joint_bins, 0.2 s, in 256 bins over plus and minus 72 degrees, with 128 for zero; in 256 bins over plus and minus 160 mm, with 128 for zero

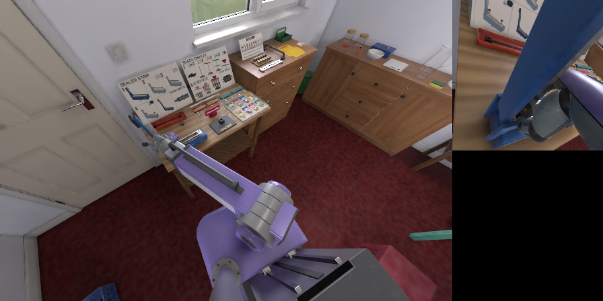R joints -28 81 44 -35 -56 71, 635 218 90, 10 8 -99, 89 -46 5, 23, tips 12 27 122, 24 65 123, 6 66 122, -8 28 67, -17 31 57. Torso joints 664. Base. Camera 19 142 831, 49 -23 -84, -43 -90 0

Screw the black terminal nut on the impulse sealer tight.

134 128 117 148 144 90 71 128 126 128 128 130 128 128 130 128 128 128 128 128 128 128 128 128 128 128
